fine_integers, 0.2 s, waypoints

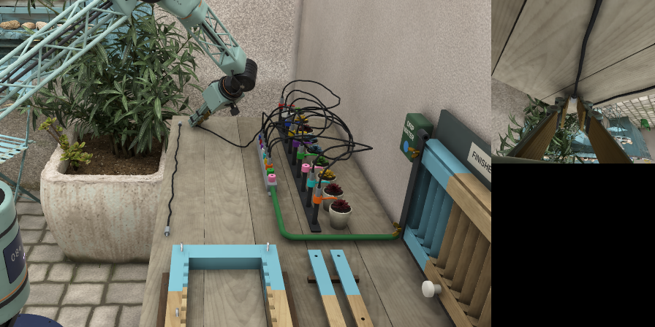R 631 626 28, -48 52 -71, -74 -68 0, 22. Base. Camera 659 -1164 756, 9 89 -45, 100 -7 5
63073,62604,2801,-24242,10634,10073,2214,0,0,0

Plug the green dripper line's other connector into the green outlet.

63073,62619,2664,-24269,10681,9972,1214,45,2,0
